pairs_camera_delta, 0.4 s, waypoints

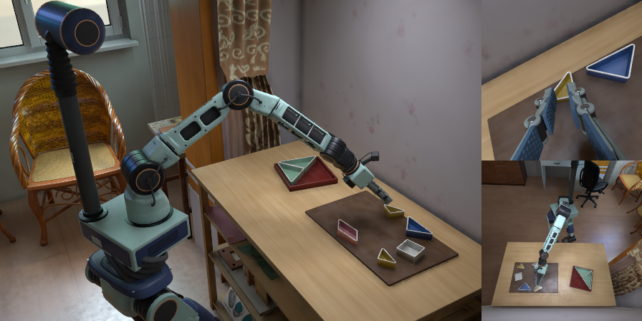R 488 122 1662, 71 55 44, 19 45 -87, 20. Base. Camera 1009, -5 -88 -47

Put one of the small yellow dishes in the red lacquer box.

position x=+10 y=+8 z=-14 rotation rx=-0.1 ry=+0.8 rz=+0.1 | base forward=+0 left=+0 turn_left=+0.0
